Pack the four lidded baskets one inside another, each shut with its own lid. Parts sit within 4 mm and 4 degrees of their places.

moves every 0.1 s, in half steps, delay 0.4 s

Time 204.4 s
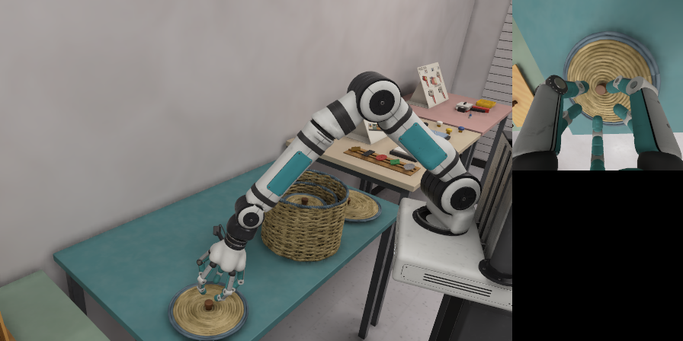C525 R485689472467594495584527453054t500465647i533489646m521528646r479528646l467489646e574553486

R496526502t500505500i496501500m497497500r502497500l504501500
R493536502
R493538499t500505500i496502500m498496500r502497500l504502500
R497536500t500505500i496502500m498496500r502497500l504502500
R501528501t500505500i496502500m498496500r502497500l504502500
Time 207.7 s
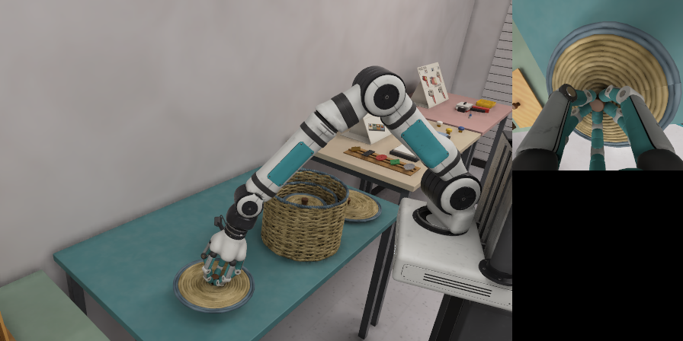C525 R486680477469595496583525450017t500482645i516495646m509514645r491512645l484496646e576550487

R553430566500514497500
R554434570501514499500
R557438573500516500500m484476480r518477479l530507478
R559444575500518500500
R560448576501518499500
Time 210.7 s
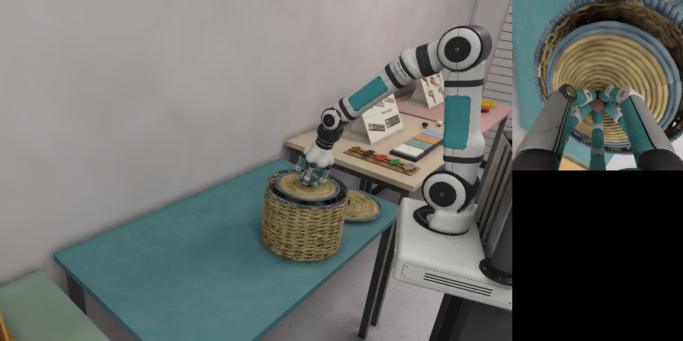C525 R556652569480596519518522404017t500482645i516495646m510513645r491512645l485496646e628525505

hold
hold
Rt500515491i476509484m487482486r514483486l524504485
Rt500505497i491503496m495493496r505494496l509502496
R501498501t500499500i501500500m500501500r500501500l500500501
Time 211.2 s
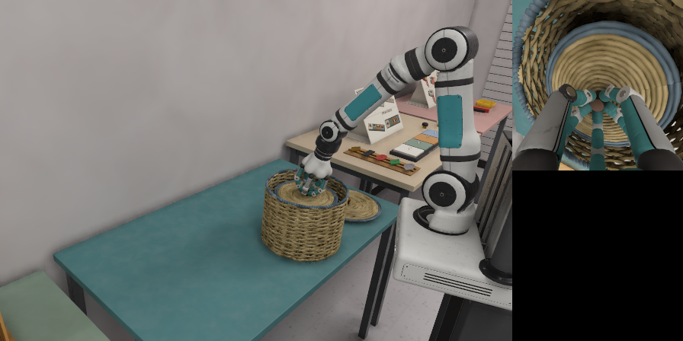C525 R556660569479596519518523404017t500482645i517495646m510513645r491512645l485495646e622527509

Rl499500500
Rm500500499r500500499
Rt500499499i500500499m500500499r500500499
Rt500499500l500499499
hold
R503496500t500499500i501499500m501501500r499501500l499499499
R503480500t500495500i506498500m504505500r496506500l494497499
R503458500t500491501i510496500m506508501r493510501l489496500
R507432507499502501500t500488501i512496500m508510501r492511501l487496501
R516418518499506501500t500490501i510497501m507509501r493509501l489497501
R535426539501512501500
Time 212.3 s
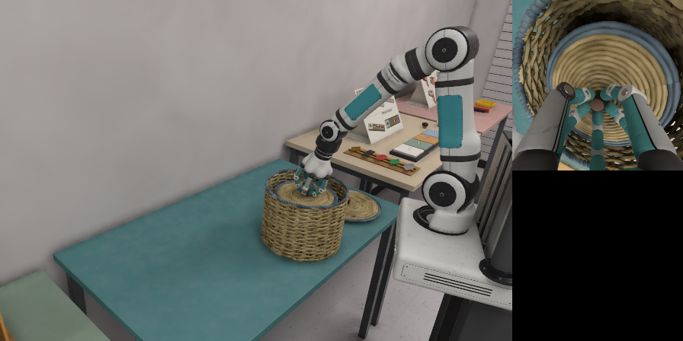C525 R556659569479596519518523404023t500479646i519494646m511516645r489515646l481494646e623527509

R553446558504520501500r498503500l497499500
R563468570503524503500
R567486574501526501500
R569502579503526500500
R569514579504524501500
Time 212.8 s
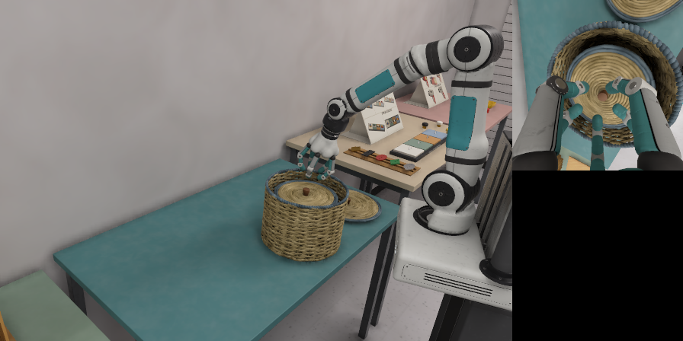C525 R562641575479596521511524404052t500465647i532490647m520528646r480527647l467490646e632525501

R567526574503524500500
R566532573503524500500
R562542572503522500500
R562550569501520499500
R559556566501518499500
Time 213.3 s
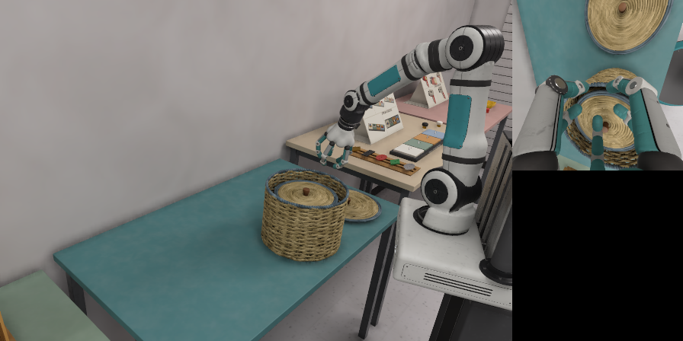C525 R580640596483595528488526404054t500465647i533489647m521528646r480528646l467490646e633525504

R556562561501516499500
R551570556503514500500
R548576554503514500500
R544580550501514499500
R540584545501512499500
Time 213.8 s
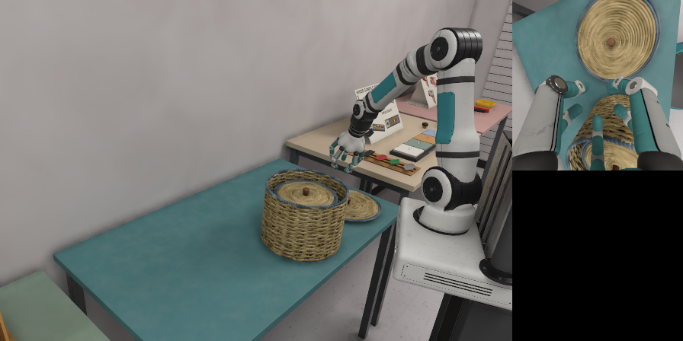C525 R597653615489595530470526408054t500465647i533489647m521528646r480528646l467490646e629528520

R535586539501508499500
R532584533503508500500
R523572525503506500500
R517552516500504500500
R507528507
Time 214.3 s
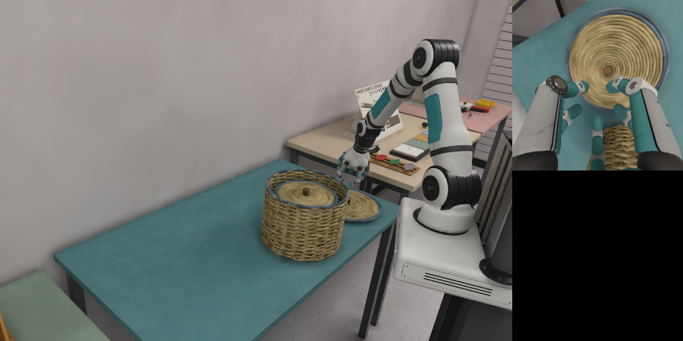C525 R609675629493595532459526413054t500465647i533489647m521528646r480528646l467490646e628538541

hold
hold
hold
hold
hold
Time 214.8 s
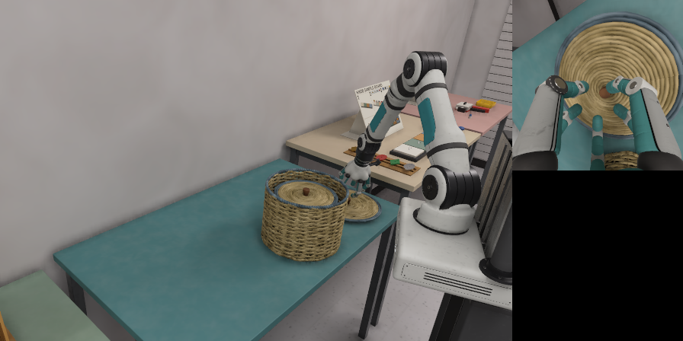C525 R614689635494595532456526414054t500465647i533490647m521528646r480528646l467490646e628548554

R500498497
hold
R500498497
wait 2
R500510497t500504500i496501500m498498500r502498500l503501500
R497526497t500505500i495502500m498497500r503496500l504501500
R496536496t500505499i494502499l504501500
R497540497503498500500t500505499i494502499m498497500r503496500l504501500
R499536499t500505500i495501500m498497500r503496500l504501500
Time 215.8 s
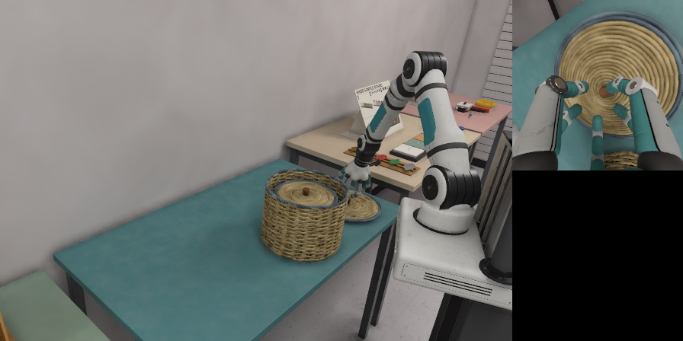C525 R613689634494594532456526414054t500465647i533490647m521528646r480528646l467490646e628548554

R499528499500500500500i496501500m498497500r503496500l504501500
R499516499t500504500i496501500m498497500r503496500l504501500
R500510497t500505500i495502500m498497500r503496500l504501500
Rm498497501r503496500l504501500
R501502499t500504500i495502500m498498501r503496500l504502500
